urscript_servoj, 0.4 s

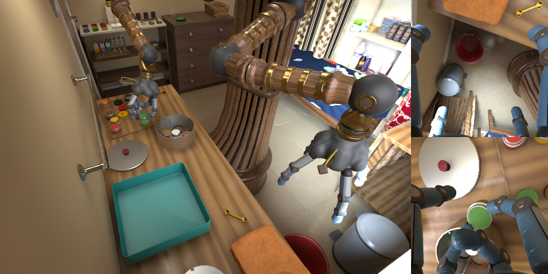R joints 39 94 -120 117 58 -57 -100, 649 -127 142, 32 6 -95, -93 -18 -33, 19, tips 0 -64 179, 29 0 179, 0 -26 113, -30 1 179. L joints -2 77 81 95 -78 -100 44, 557 675 283, 0 0 -100, 70 -71 0, 195, tips 0 110 179, 110 0 179, 0 -110 179, -110 0 179. Torso joints 383. Base. Camera 1066 709 798, -53 -52 -67, -71 71 1
servoj([0.6796, 1.6417, -2.0867, 2.0497, 1.0052, -0.9911, -1.7437]) # right
rq_move(230) # right
set_thumb([0.000, -0.064, 0.179]) # right
set_index([0.029, 0.000, 0.179]) # right
set_middle([0.000, -0.026, 0.113]) # right
set_ring([-0.030, 0.001, 0.179]) # right
servoj([-0.0380, 1.3405, 1.4112, 1.6647, -1.3529, -1.7453, 0.7625]) # left
rq_move(0) # left
set_thumb([0.000, 0.110, 0.179]) # left
set_index([0.110, 0.000, 0.179]) # left
set_middle([0.000, -0.110, 0.179]) # left
set_ring([-0.110, 0.000, 0.179]) # left
set_torso([0.383])
set_base([0.000, 0.000, 0.0000])

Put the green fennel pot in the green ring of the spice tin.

servoj([0.5441, 1.6571, -2.0667, 2.0619, 1.0553, -0.9481, -1.9278]) # right
set_index([0.023, 0.000, 0.176]) # right
set_ring([-0.024, 0.001, 0.177]) # right
set_base([0.000, 0.000, -0.0001])
